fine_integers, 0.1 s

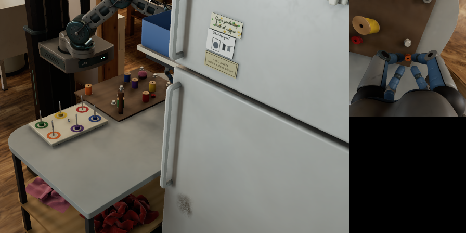R 599 212 55, -1 0 -100, 44 90 -1, 30, tips 0 -24 158, 24 0 158, 0 25 158, -24 0 158. Camera 1808 -1103 988, -57 62 -54, 70 71 7
59862,21212,5527,-7088,-30557,80,3020,0,-2447,15759,2411,0,15773,0,2472,15775,-2405,0,15773

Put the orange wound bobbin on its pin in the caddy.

59851,21269,3377,-7085,-30575,56,3046,0,-2489,15759,2392,0,15768,0,2451,15768,-2385,0,15768
